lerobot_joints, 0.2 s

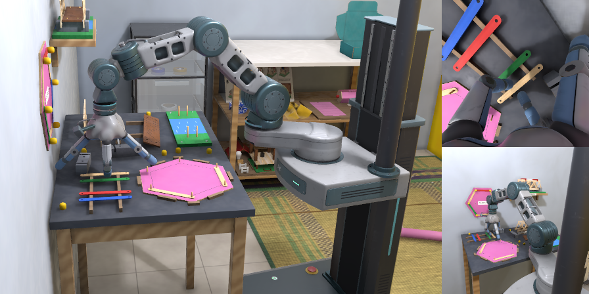R joints 28 -30 38 76 0 66 101, 680 -57 811, 0 0 -100, -15 -99 0, 19, tips 0 -19 157, 124 0 139, 0 19 158, -124 0 139. Torso joints 462. Camera 903 1321 1442, -34 -86 -38, -93 35 4
{"j1.pos": 27.7, "j2.pos": -30.2, "j3.pos": 37.7, "j4.pos": 76.0, "j5.pos": 0.1, "j6.pos": 65.8, "j7.pos": 101.0, "grip.pos": 12, "thumb_x.pos": 0.0, "thumb_y.pos": -18.8, "thumb_z.pos": 157.4, "index_x.pos": 123.6, "index_y.pos": 0.0, "index_z.pos": 138.6, "middle_x.pos": 0.0, "middle_y.pos": 19.4, "middle_z.pos": 157.9, "ring_x.pos": -123.6, "ring_y.pos": 0.0, "ring_z.pos": 138.6, "t1.pos": 461.7}

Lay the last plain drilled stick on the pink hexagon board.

{"j1.pos": 27.8, "j2.pos": -30.3, "j3.pos": 38.3, "j4.pos": 76.7, "j5.pos": 0.1, "j6.pos": 64.5, "j7.pos": 101.0, "grip.pos": 12, "thumb_x.pos": 0.0, "thumb_y.pos": -19.1, "thumb_z.pos": 157.4, "index_x.pos": 123.2, "index_y.pos": 0.0, "index_z.pos": 138.3, "middle_x.pos": 0.0, "middle_y.pos": 19.5, "middle_z.pos": 157.9, "ring_x.pos": -123.2, "ring_y.pos": 0.0, "ring_z.pos": 138.3, "t1.pos": 461.7}
